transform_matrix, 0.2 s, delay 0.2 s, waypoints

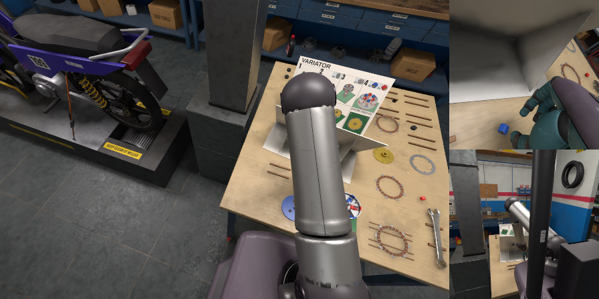R 524 -28 72, 0 0 -100, 68 -73 0, 13, tips 15 27 124, 15 66 126, 7 44 75, -10 40 66, -21 39 60. Base. Camera 8 178 910, 50 18 -85, 34 -94 0
matrix: 0.732 0.682 -0.001 0.524 0.682 -0.732 -0.002 -0.028 -0.003 0.001 -1.000 0.072; gripper: 0.013; thumb: 0.015 0.027 0.124; index: 0.015 0.066 0.126; middle: 0.007 0.044 0.075; ring: -0.010 0.040 0.066; little: -0.021 0.039 0.060
base: 0.000 0.000 0.000

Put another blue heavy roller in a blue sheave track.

matrix: 0.733 0.681 0.002 0.523 0.681 -0.733 -0.004 -0.030 -0.001 0.004 -1.000 0.031; gripper: 0.011; thumb: 0.015 0.029 0.124; index: 0.015 0.063 0.126; little: -0.021 0.039 0.059
base: 0.000 0.000 -0.001
